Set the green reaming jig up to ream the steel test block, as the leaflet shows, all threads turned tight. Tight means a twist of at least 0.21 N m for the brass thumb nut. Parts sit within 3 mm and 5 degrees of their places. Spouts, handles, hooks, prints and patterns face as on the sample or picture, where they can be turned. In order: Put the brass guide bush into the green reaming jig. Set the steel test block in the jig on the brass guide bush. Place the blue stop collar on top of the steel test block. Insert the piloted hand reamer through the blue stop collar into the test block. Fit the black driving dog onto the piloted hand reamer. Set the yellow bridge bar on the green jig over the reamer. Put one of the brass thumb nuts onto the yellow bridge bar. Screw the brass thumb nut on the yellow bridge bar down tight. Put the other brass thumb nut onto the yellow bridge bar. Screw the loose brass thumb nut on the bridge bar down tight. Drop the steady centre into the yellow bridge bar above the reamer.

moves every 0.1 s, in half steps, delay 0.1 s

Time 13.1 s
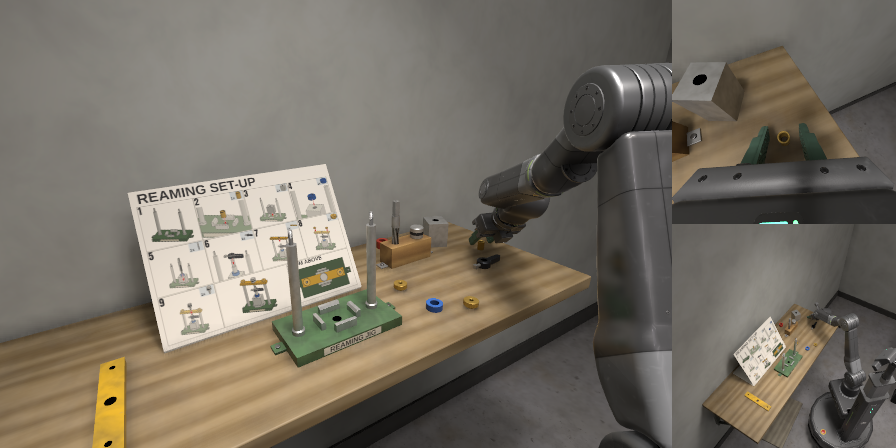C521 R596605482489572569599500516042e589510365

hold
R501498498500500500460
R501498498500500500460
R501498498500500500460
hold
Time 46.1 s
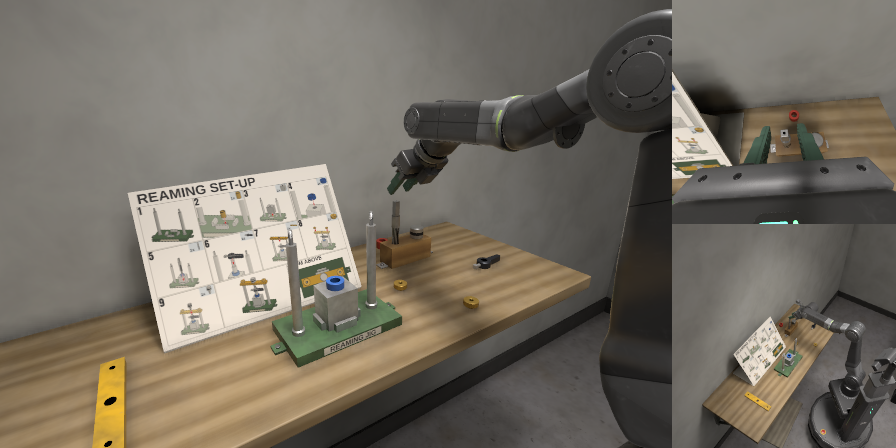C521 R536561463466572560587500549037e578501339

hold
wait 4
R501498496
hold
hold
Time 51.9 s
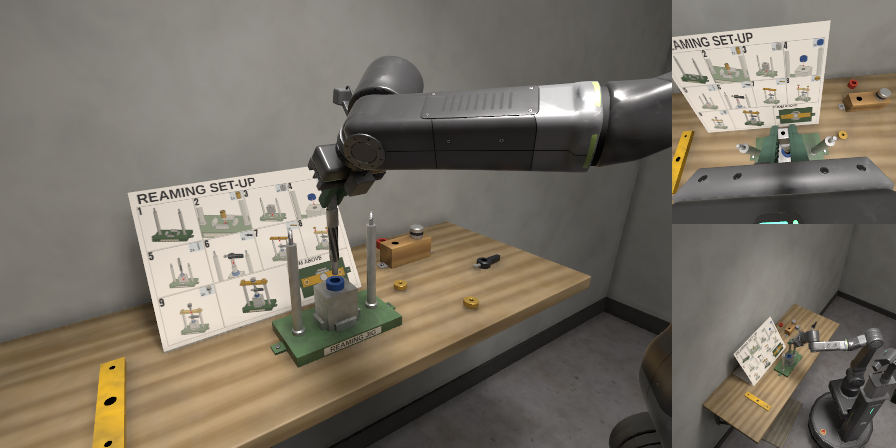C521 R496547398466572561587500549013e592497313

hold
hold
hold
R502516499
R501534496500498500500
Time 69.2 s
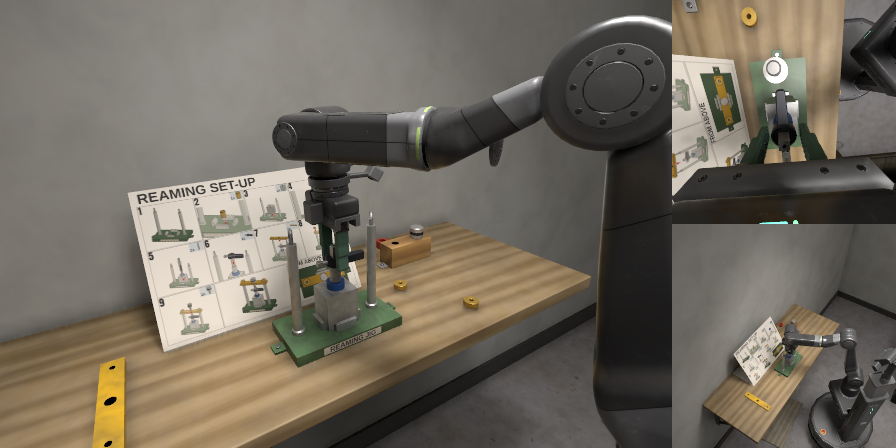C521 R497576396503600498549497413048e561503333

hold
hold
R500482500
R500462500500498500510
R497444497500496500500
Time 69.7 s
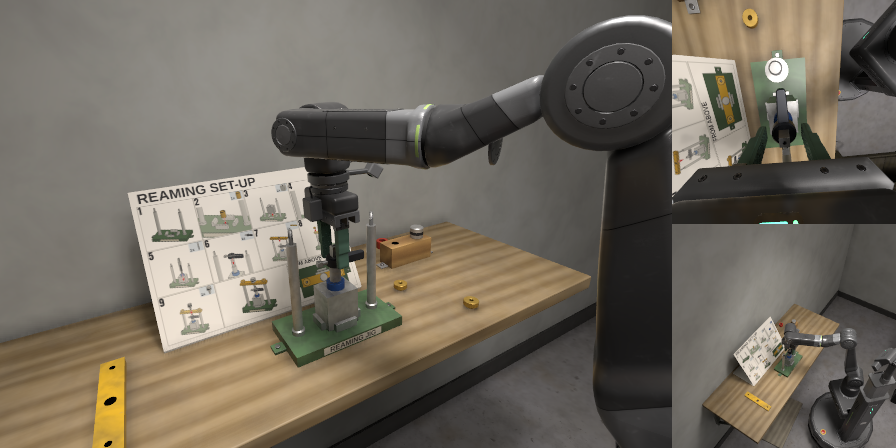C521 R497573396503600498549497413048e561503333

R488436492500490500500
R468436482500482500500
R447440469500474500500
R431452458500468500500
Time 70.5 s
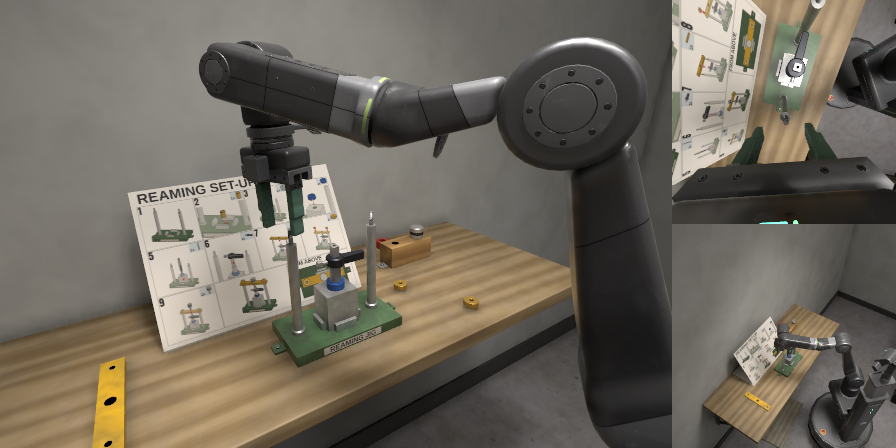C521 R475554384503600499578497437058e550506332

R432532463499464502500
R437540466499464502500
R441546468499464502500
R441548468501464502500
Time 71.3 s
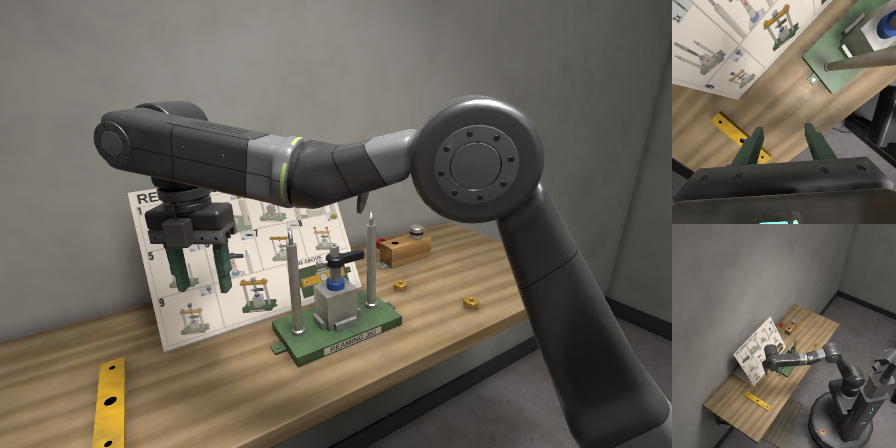C521 R446573369502600500599498488058e531516330

R439548467499464502500
R437548466499464502500
R435550468499464502500
R429554464499464502500
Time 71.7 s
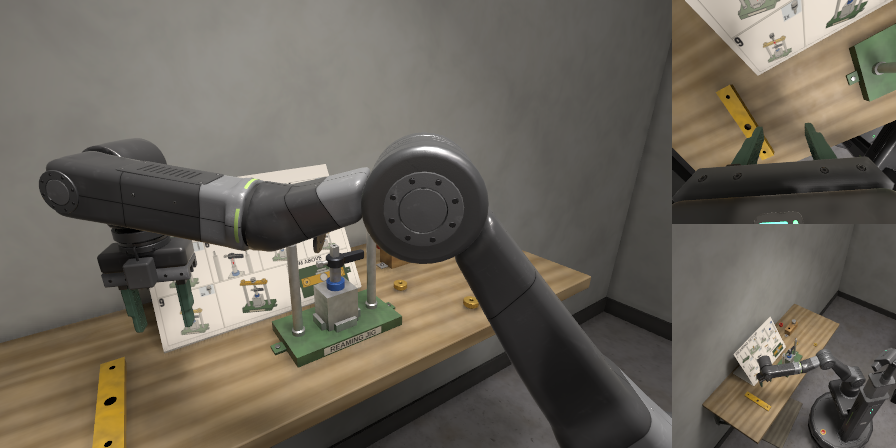C521 R432583362501600500599499516058e520524328

R430554462499464502500
R434550463499468502500
R444546471499474502500
R464544481500482500500
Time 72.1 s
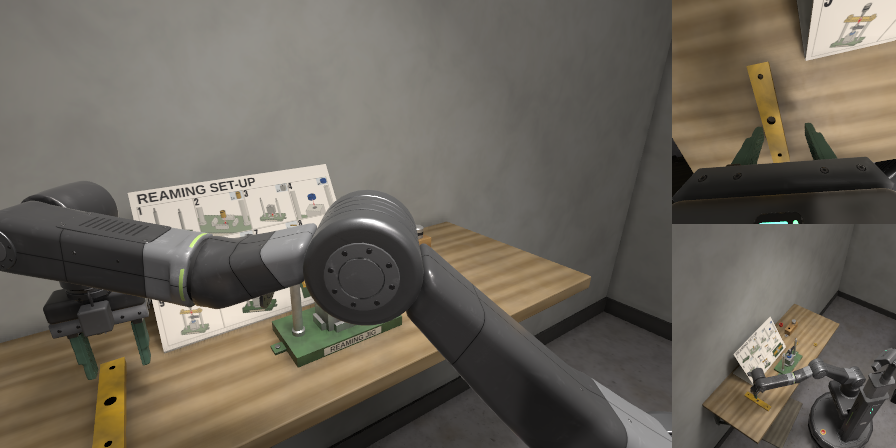C521 R417595354500600500592500540058e506537325

R485536493500488500500
R498520499
hold
hold
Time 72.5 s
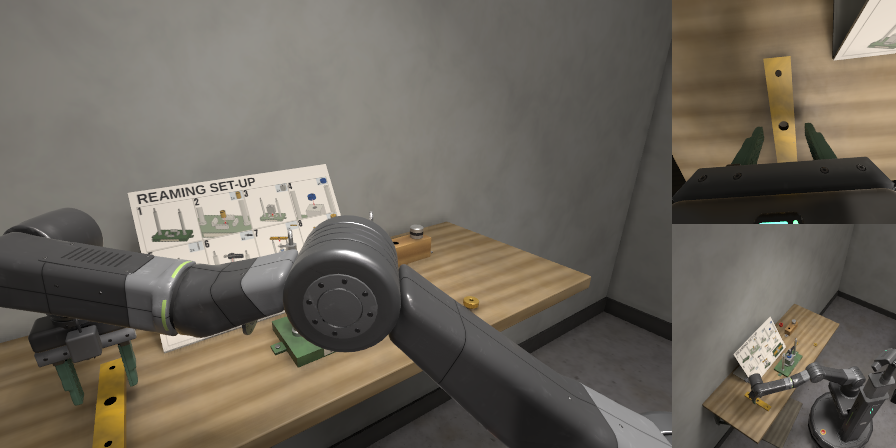C521 R413602352500600500588500547058e502543324

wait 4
R503498503
hold
hold
hold
R502516501
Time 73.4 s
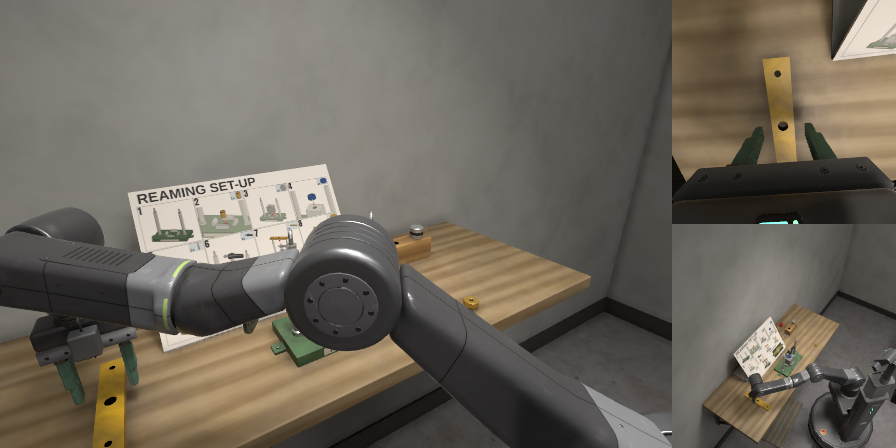C521 R413602352500600500588500547058e502543325

R502534501
R502538501
R502528501
R502514501
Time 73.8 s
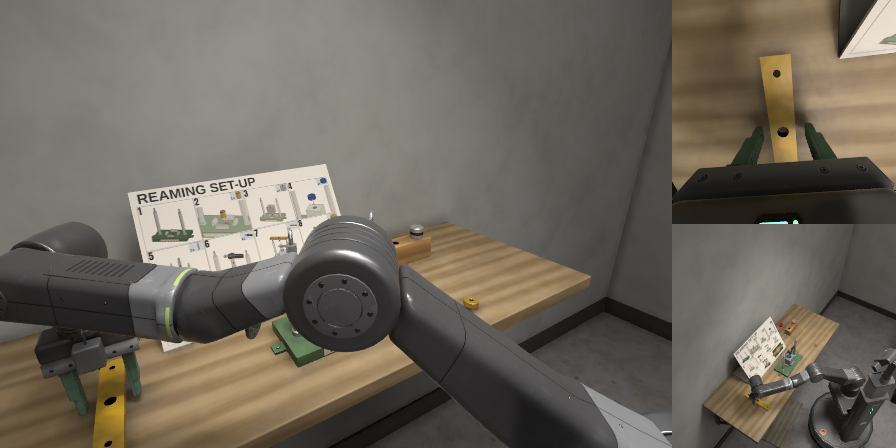C521 R413607352500600500588500547058e502543325

hold
hold
R502498501499500502460
R502498501499500502460
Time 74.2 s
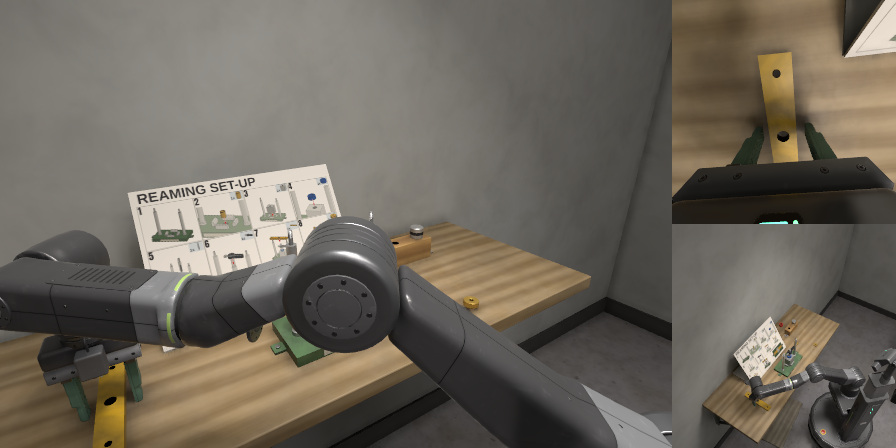C521 R413609352500600500588500547058e501544325

R502498501500500500460
hold
R502498501500500500460
R504498501500500500490
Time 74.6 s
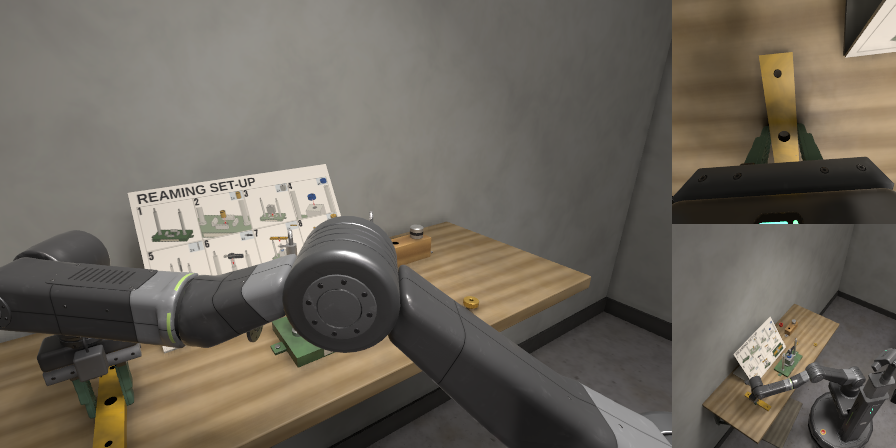C521 R413609352500600500588500547035e502544325

R504498501500500500490
R504498501500500500490
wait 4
R502480501
R506460500
R518442501499506502500
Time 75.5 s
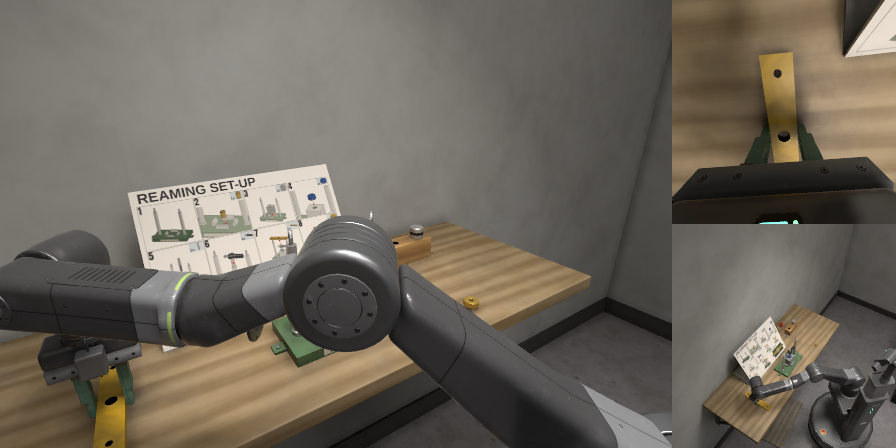C521 R413609352500600500588500547036e502543325

R537432501500514500500
R560426503500524500500
R577424502500530500500
R585424503500534500500
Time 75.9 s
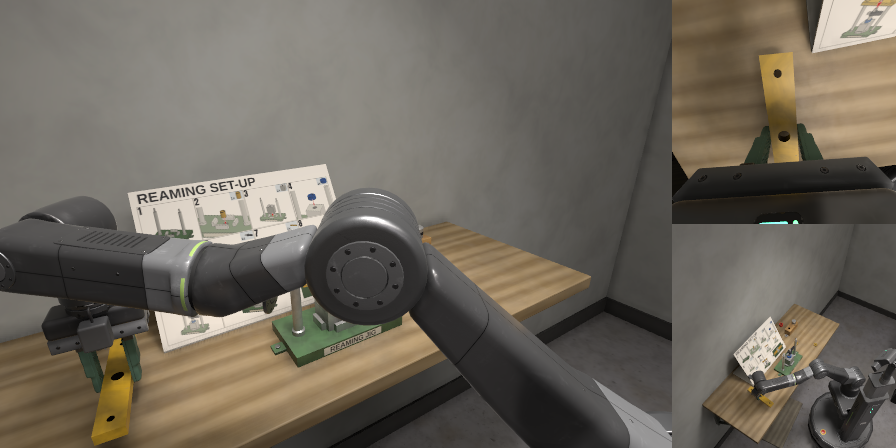C521 R420596352500600500593500538036e509534324

R585424501500536500500
R584426498500536500500
R583430496500536500500
R581434495500538500500
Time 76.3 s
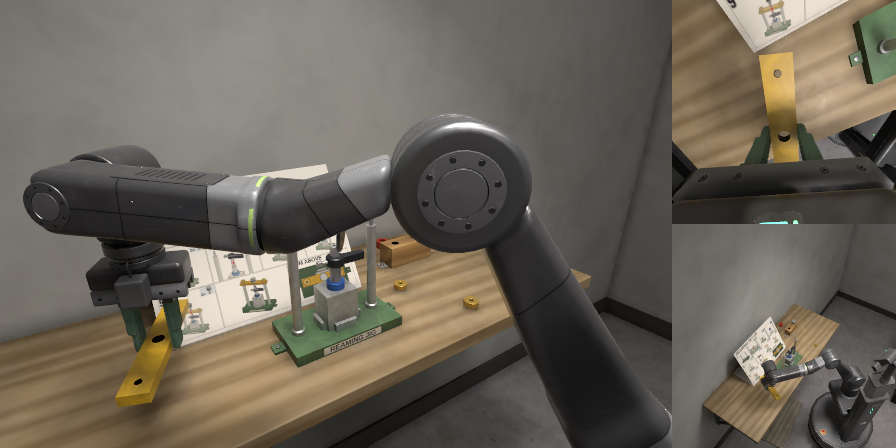C521 R438581352500600500599500512036e527518323

R581434495500538500500
R580436497498536499500
R580438499498536499500
R579442509500538500500
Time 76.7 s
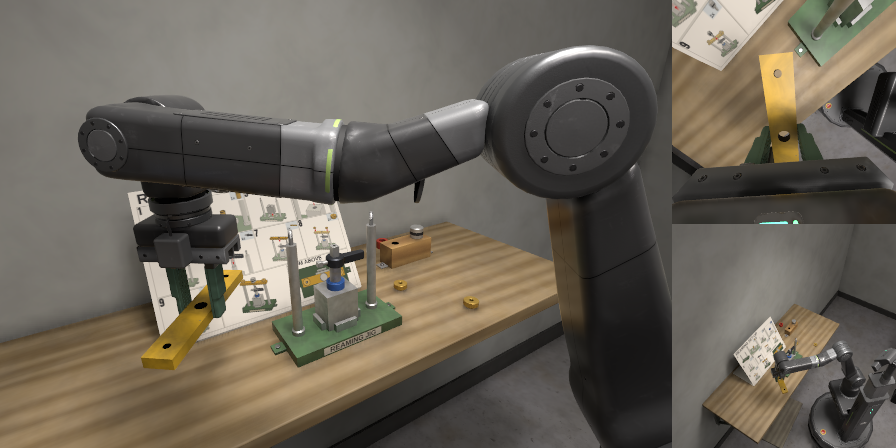C521 R456568351500600500599500483036e544508321

R577444523500538500500
R574448539500538500500
R572454551500538500500
R568460564500538500500
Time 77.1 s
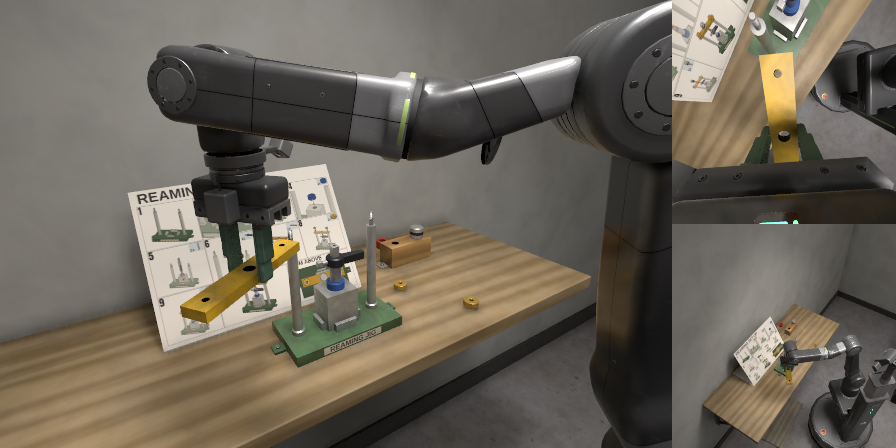C521 R472557356500600500590500456036e558502320

R563464575500536500500
R556468584500536500500
R554472590501538498500
R549476594501536498500
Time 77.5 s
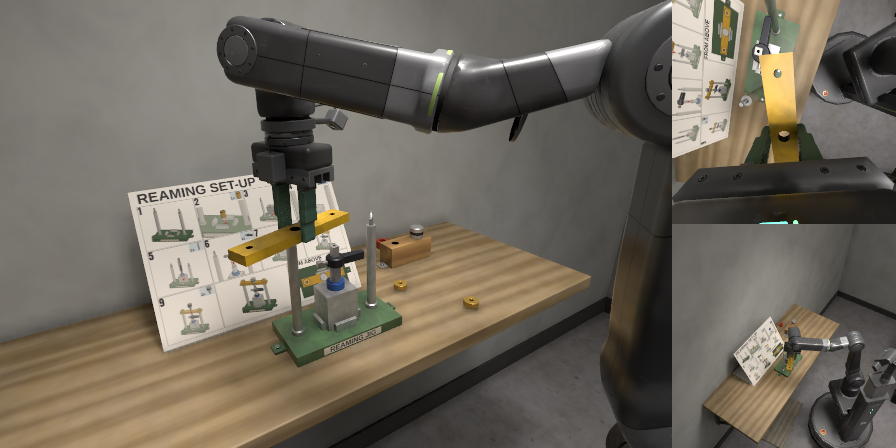C521 R486550371500600500574500432036e565501323

R544482595500532500500
R537486584502526501500
R528494567502520501500
R516510538500512500500
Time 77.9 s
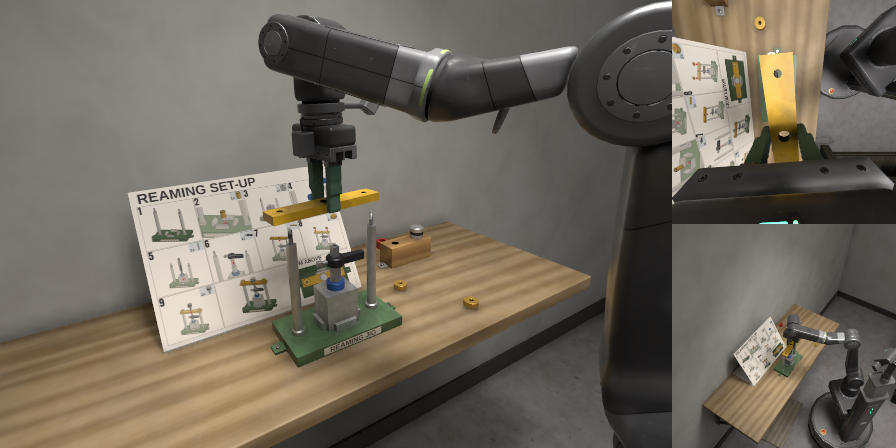C521 R495547391500600500555500416036e564502330

R507520517500508500500
R503514503
R502502499
R501496498
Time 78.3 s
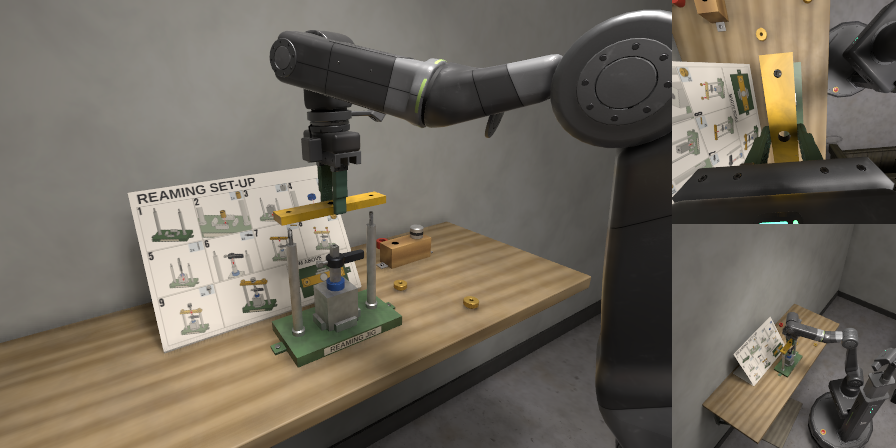C521 R498550397500600500549500413036e563502332

hold
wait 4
R501494496
hold
hold
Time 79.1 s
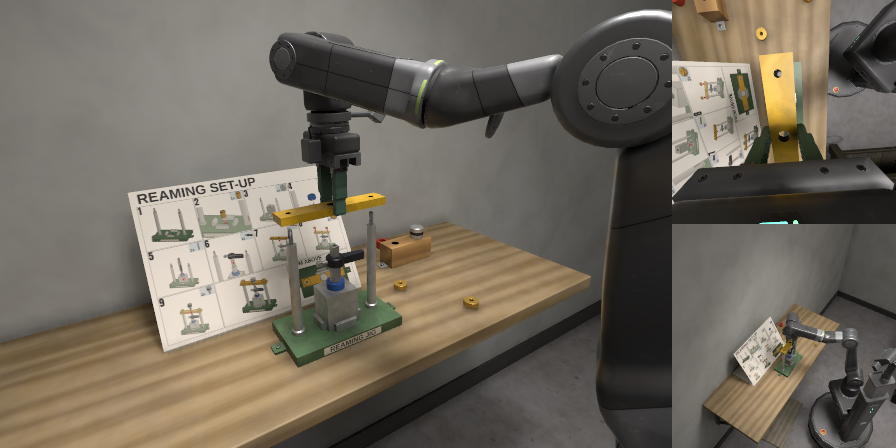C521 R497551397500600500549500413036e563502332

hold
R502508499
R503520497
R503520497
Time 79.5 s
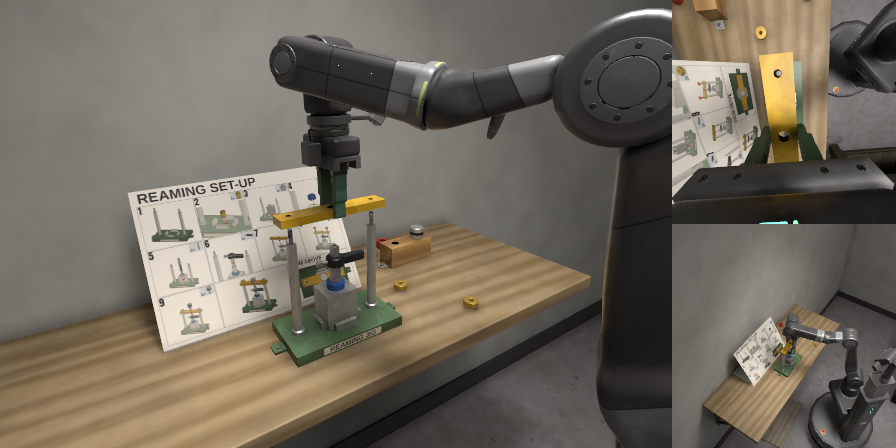C521 R497553396500600500549500413036e563502332

R502516499
R502516499
R502516499
R502514499
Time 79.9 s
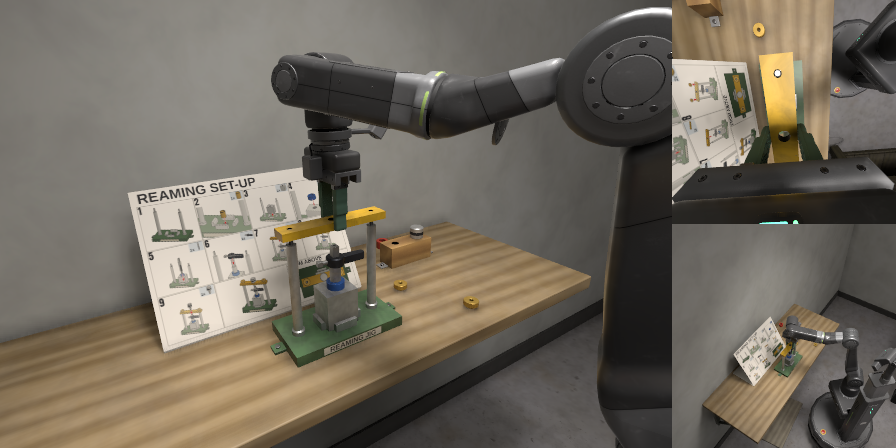C521 R497558396500600500549500413036e563502331

R502512499
R502506499
hold
hold
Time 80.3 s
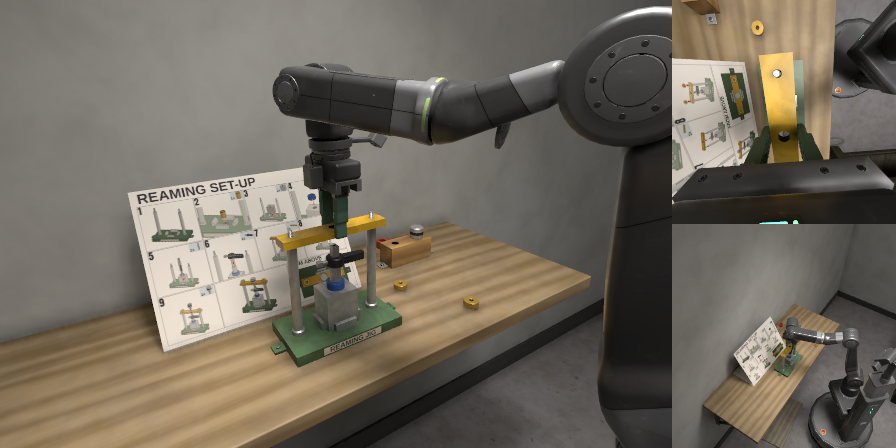C521 R497561396500600500549500413036e564502331

R501494498
R501498498500500500514
hold
R502498499
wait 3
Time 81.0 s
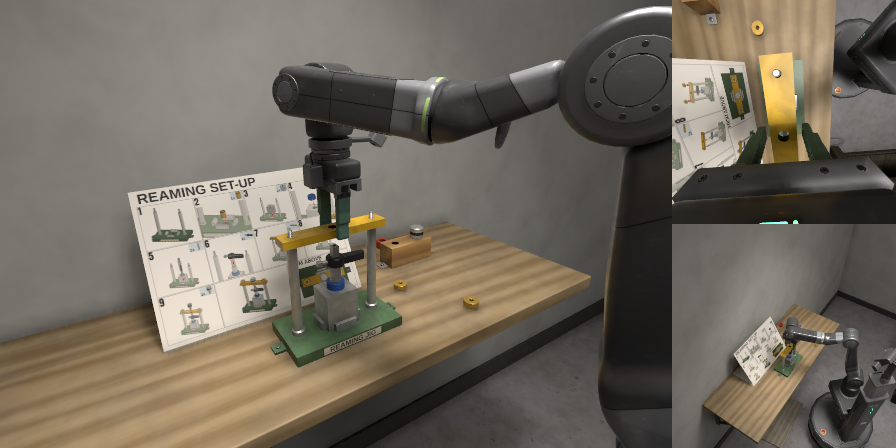C521 R497561396500600500549500413050e564502331

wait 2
R502480501
R504462499500498500500
R515458492500490500500
R528462483500478500500
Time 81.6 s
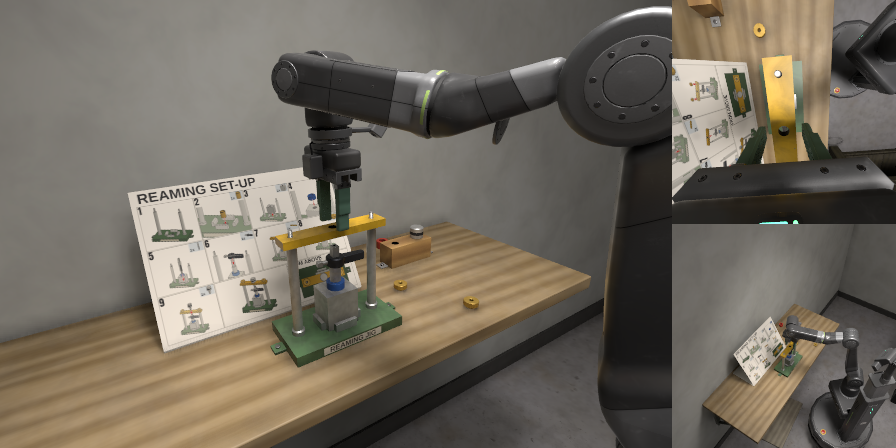C521 R498556396500600500550500413050e564502331

R551464469502464499500
R575470460502450499500
R590480456502438499500
R596494458503430497500
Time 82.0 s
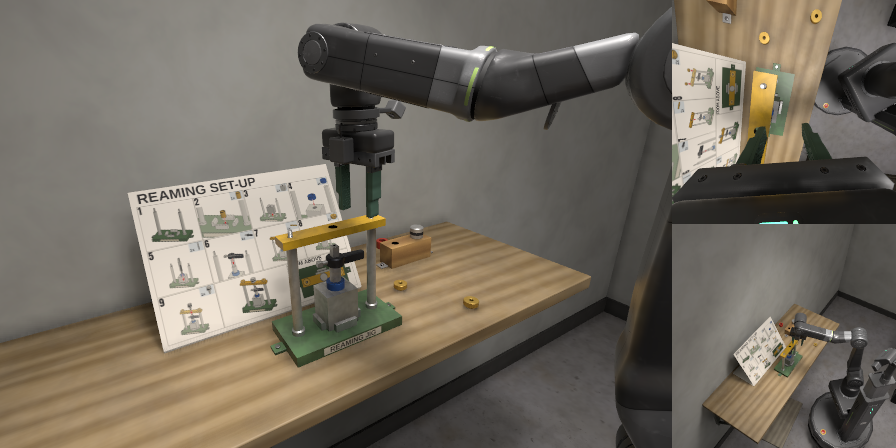C521 R510549389500600501574501433050e573499325

R595512464503426497500
R593528470503426497500
R585544482502426499500
R575556493504424499500
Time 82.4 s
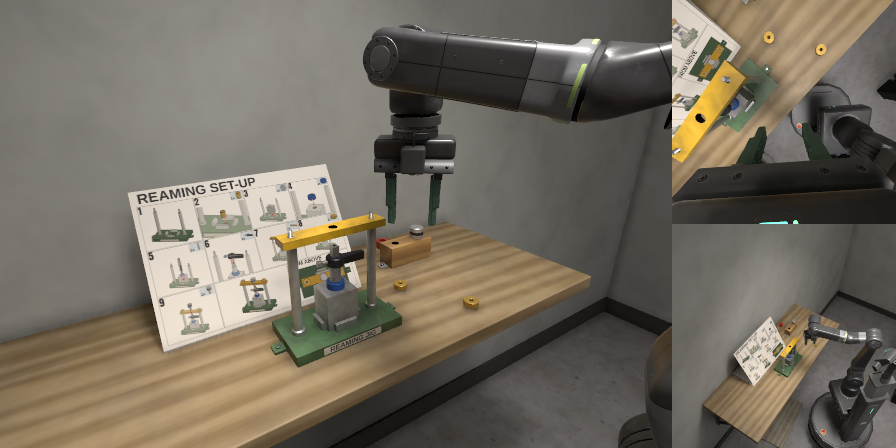C521 R531553382500600505598500482050e591497313

R558566515504424499500
R541570537504424499500
R523570557502424501500
R509566567504424501500
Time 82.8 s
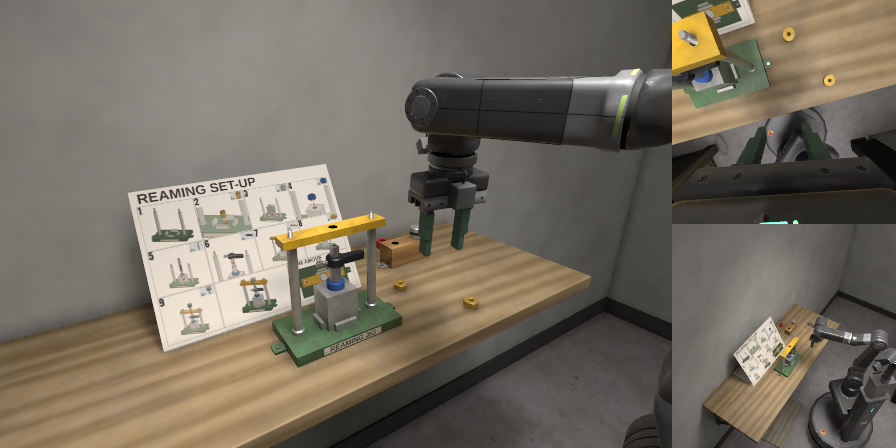C521 R542568387497600507592500538050e596498307

R498562575504424501500
R491558579504424501500
R485556583503424503500
R481554584503424505500
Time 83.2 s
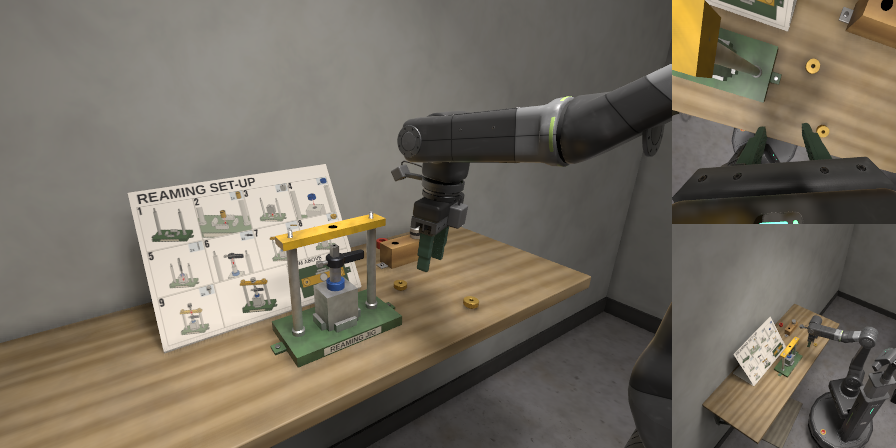C521 R541581403492600505557501582050e586497318

R478552585503426503500
R475550584503432503500
R474546578501440504500
R480540567501450502500
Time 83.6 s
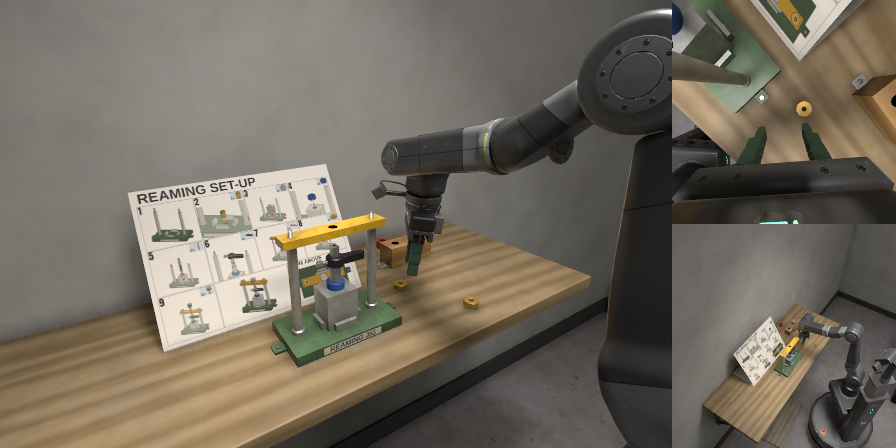C521 R536593422487599500507501600050e575501338

R487538542501466502500
R495534517501480502500
R499518504
R501504498
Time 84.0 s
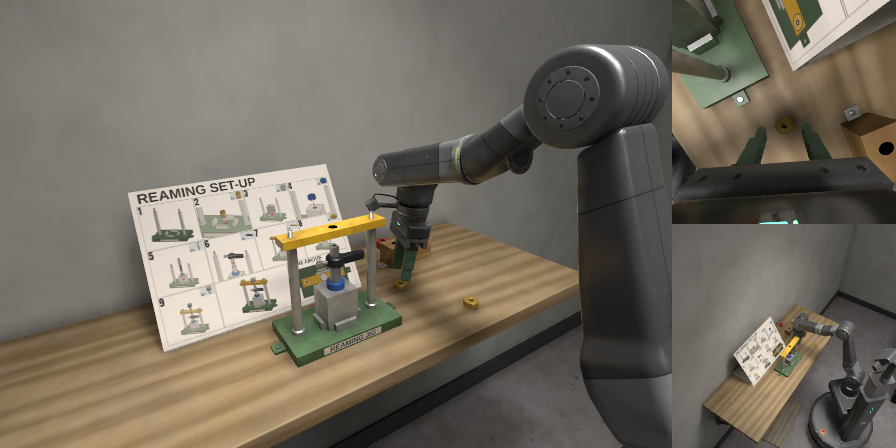C521 R533601430486599497484501599050e569506350

hold
hold
R499518498
R499534498
